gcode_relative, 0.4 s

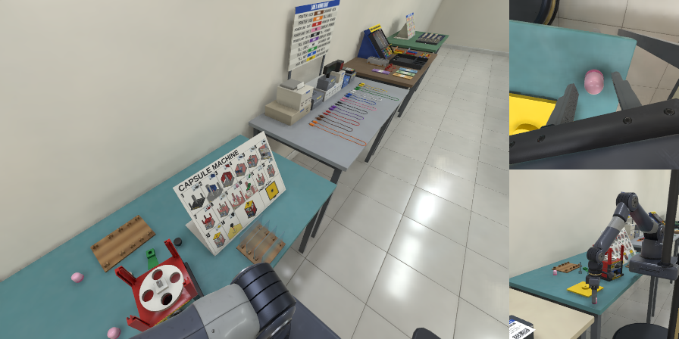R 199 526 790, 1 -1 -100, -42 91 -1, 50. Base. Camera -6 94 1560, 47 -54 -70, -75 -66 0

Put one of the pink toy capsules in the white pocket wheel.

G91 G1 X-0.1 Y-0.3 Z-0.7 A0.1 B-0.2 C0.0 S22.3
